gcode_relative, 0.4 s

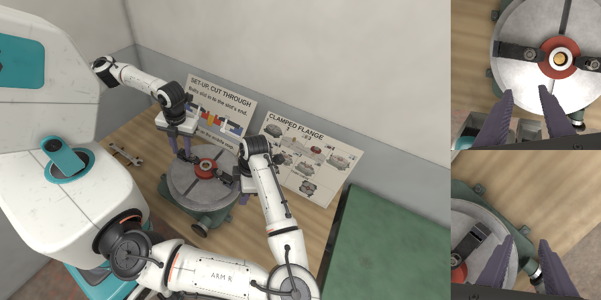R 380 -300 216, 0 0 -100, -77 -64 0, 41. L 367 -23 250, 1 0 -100, 38 -92 0, 41. Base. Camera 59 -430 862, 53 36 -77, 61 -79 6

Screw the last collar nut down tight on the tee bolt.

T2 G91 G1 X-46.5 Y-3.4 Z30.8
